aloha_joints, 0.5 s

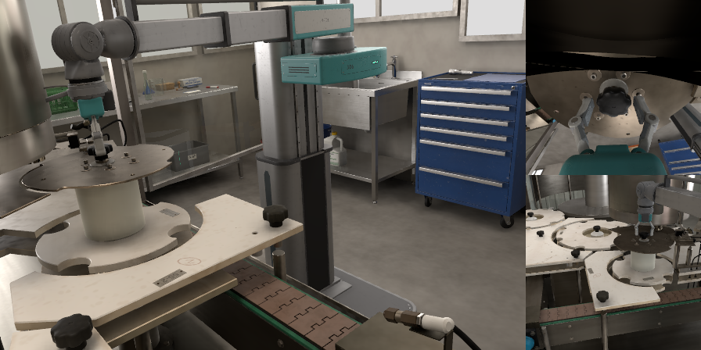R joints 76 239 239 1 -90 32, 286 -929 171, 1 0 -100, -95 31 -1, 55. Torso joints 916. Camera 1140 -1210 371, -75 59 -32, 64 77 -8
[1.324, 0.239, 0.239, 0.009, -1.572, 0.559, 0.78, 0.916]

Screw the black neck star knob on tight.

[1.325, 0.239, 0.239, 0.013, -1.573, -0.391, 0.78, 0.916]
